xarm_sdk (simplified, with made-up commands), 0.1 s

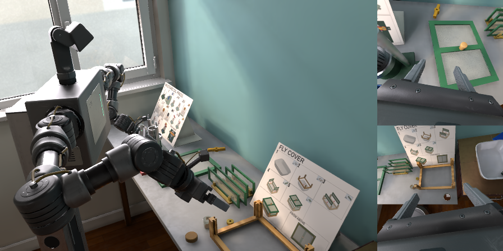R 524 -414 383, 55 38 -74, 57 -82 0, 110. L 268 483 105, 71 5 -70, 7 -100 0, 70. Base. Camera 498 -1289 1002, -2 91 -41, 100 -1 -7
right.set_servo_cartesian([523.8, -414.2, 382.9, -179.7, -41.9, 34.5])
right.set_gripper_position(850)
left.set_servo_cartesian([268.5, 482.5, 105.1, -179.8, -45.2, 4.0])
left.set_gripper_position(543)
base.move(0.0, 0.0, 0.0)

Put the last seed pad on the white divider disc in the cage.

right.set_servo_cartesian([523.9, -413.8, 383.2, -179.7, -41.9, 34.5])
left.set_servo_cartesian([307.7, 441.3, 99.2, -179.8, -45.1, -2.1])
